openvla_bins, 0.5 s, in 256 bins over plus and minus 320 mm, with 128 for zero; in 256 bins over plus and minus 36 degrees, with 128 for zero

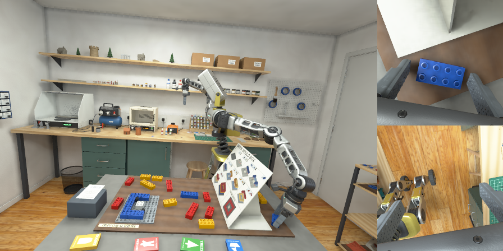R -41 -214 1653, -7 98 18, -7 -19 98, 110. L 400 421 778, -37 87 34, 49 -13 86, 84. Base. Camera 1379, 7 -98 -18

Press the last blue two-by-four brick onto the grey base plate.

128 128 128 128 128 128 255 128 129 128 127 128 128 117 128 128 128
